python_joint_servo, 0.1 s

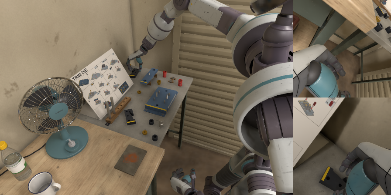R joints -61 139 -4 67 58 19 83, 742 -655 916, 0 0 -100, 100 4 0, 51, tips 22 22 153, 30 93 155, 6 94 154. L joints -16 49 -38 125 36 -23 77, 221 25 778, -20 -90 -39, -87 -2 49, 40, tips 21 -27 153, 30 -88 155, 6 -88 154. Torso joints 559. Base. Camera 211 596 1695, 26 -74 -62, -95 -31 -4
right.servo_j([-1.065, 2.424, -0.062, 1.169, 1.006, 0.331, 1.446])
right.gripper.move(0.051)
right.move_thumb(0.022, 0.022, 0.153)
right.move_index(0.030, 0.093, 0.155)
right.move_middle(0.006, 0.094, 0.154)
left.servo_j([-0.278, 0.853, -0.672, 2.187, 0.625, -0.404, 1.344])
left.gripper.move(0.040)
left.move_thumb(0.021, -0.027, 0.153)
left.move_index(0.030, -0.088, 0.155)
left.move_middle(0.006, -0.088, 0.154)
torso.move(0.559)
base.move(0.000, 0.000, 0.000)

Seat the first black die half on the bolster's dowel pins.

right.servo_j([-1.083, 2.421, -0.040, 1.157, 0.990, 0.324, 1.456])
right.gripper.move(0.046)
right.move_thumb(0.022, 0.025, 0.153)
right.move_index(0.030, 0.091, 0.155)
right.move_middle(0.006, 0.093, 0.154)
